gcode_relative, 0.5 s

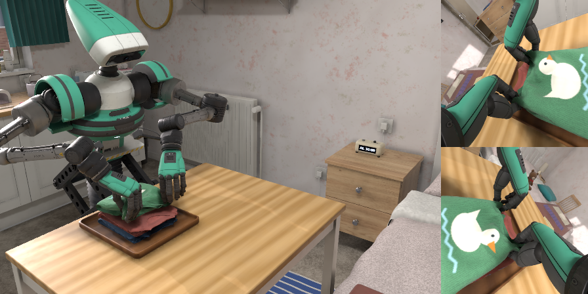R 513 -276 70, 0 0 -100, 74 67 0, 0, tips 16 38 124, 22 54 127, 4 48 125, -12 47 122, -28 49 109. L 522 -145 72, -1 -1 -100, -69 72 0, 2, tips 16 -38 125, 22 -56 127, 5 -54 127, -12 -47 122, -28 -49 109. Base. Camera 1339 -851 604, -61 71 -33, 76 65 -2

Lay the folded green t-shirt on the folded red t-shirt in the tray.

T1 G91 G1 X7.1 Y-5.0 Z-5.2
T2 G91 G1 X6.6 Y-1.1 Z-4.0 A0.0 B0.0 C0.0 S0.0
